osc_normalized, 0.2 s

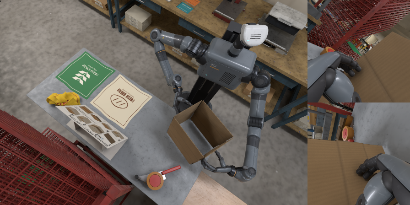R 390 -99 208, 39 91 12, 69 -20 -69, 79, tips 17 -1 124, 28 94 125, 6 95 125, -17 95 121. L 591 150 187, -52 -86 -5, -86 52 0, 80, tips 17 2 124, 28 -95 124, 6 -95 125, -17 -95 121. Base. Camera 921 -151 1299, -40 -13 -91, -45 89 7

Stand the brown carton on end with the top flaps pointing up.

[0.002, -0.006, -0.005, 0.000, 0.000, 0.000, -0.65, 0.000, 0.000, 0.000, 0.000, 0.000, 0.000, 0.000, -0.006, 0.000, 0.000, 0.000, 0.000, 0.005, 0.003, -0.012, 0.000, 0.000, 0.000, -0.58, 0.000, 0.000, 0.000, 0.000, 0.000, 0.000, 0.000, 0.000, 0.000, 0.000, 0.000, 0.000, 0.000, 0.000, 0.000]
